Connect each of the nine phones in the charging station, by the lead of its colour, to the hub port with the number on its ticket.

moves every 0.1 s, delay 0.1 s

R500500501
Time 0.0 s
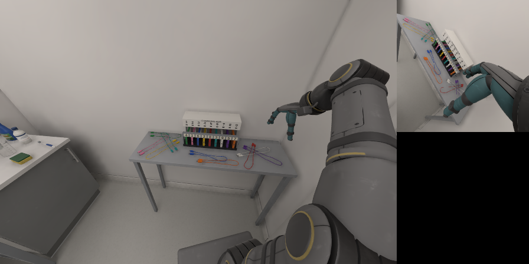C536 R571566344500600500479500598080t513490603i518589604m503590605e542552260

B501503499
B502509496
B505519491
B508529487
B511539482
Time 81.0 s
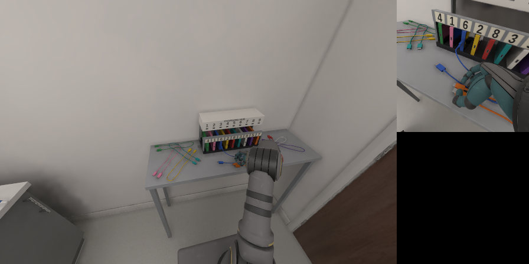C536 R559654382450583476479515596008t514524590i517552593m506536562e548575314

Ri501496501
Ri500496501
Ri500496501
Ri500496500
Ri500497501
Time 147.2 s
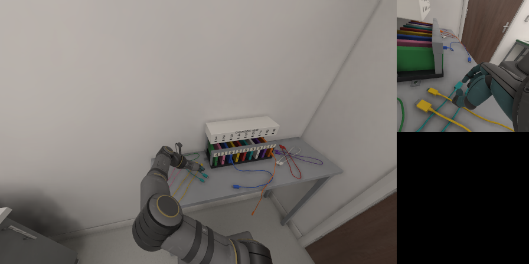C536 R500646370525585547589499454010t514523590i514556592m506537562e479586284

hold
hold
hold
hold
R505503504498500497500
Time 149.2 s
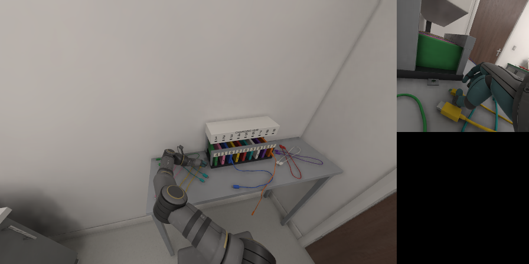C536 R507658382548580535585467459009t515524590i514556592m506537562e480607301

R498505501507500514500
R500506500509500518500
R501507500510500519500
R501507500509500518500
R501506500506500512500
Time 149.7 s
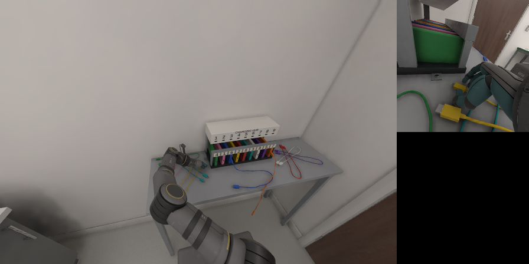C536 R505661382528585545590494456011t515523590i514556592m506537562e480598298

R501504500503500507500
hold
R501502500
hold
hold
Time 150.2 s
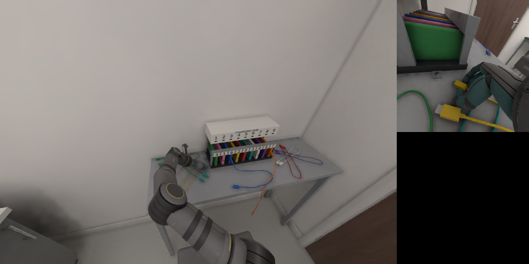C536 R505662382523585548590501456010t515523590i514556591m506536562e480596297

Rt500505500i500495500
hold
hold
R501501501i501495500
hold
Rt499500500i500500501
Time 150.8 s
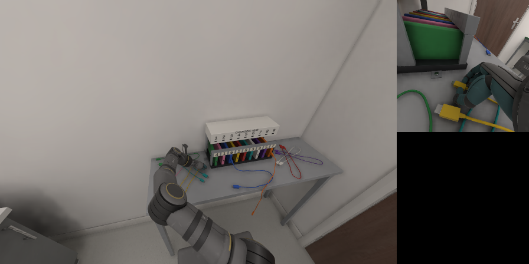C536 R505662382523585548590501456003t515527590i515550592m506537562e480596297

Rt500501499i500498499m500500499
Rt500505497i501494497m500500497
Rt501509496i502491495
Rt501508496m500500497
R501498501t501510496i501490495m500500497
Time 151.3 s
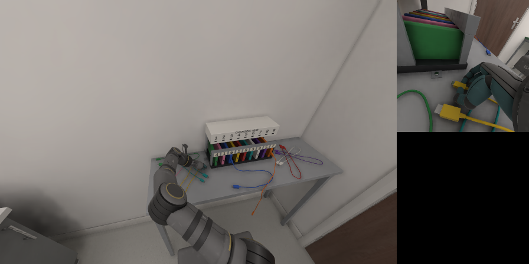C536 R505662382523585548590501456002t515528590i516549591m506537559e480596297

R501494501t500507498i500493497
R500489500t500504499i500495498m500500497
R500484498
R499480497m500500497
R499479496500500501500
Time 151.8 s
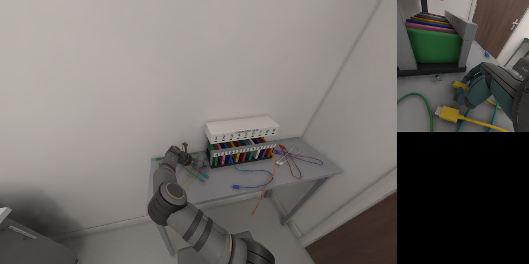C536 R505657382523585548590501456002t515528590i515549592m506537555e480594295

R499484497
Rm500501498
R501497500
hold
hold
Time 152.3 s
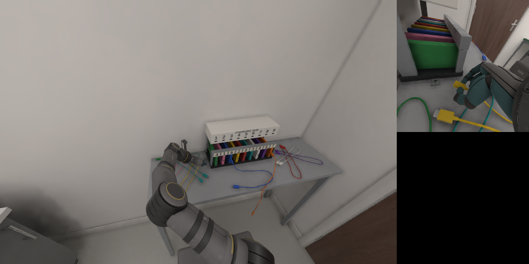C536 R505653381522585548590501456003t515528590i515549592m506538553e481591294

R501498499
R499494492
R498489484
R496485478
R497484478
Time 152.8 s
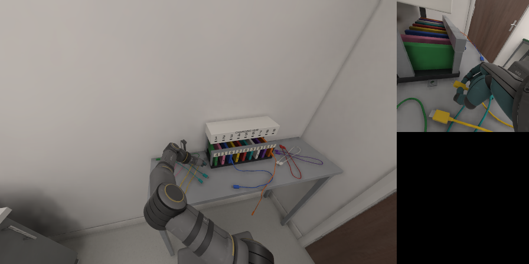C536 R504650377522585548590501456003t515528590i515549592m506538553e480588290

R498489485
hold
hold
R501499500
hold
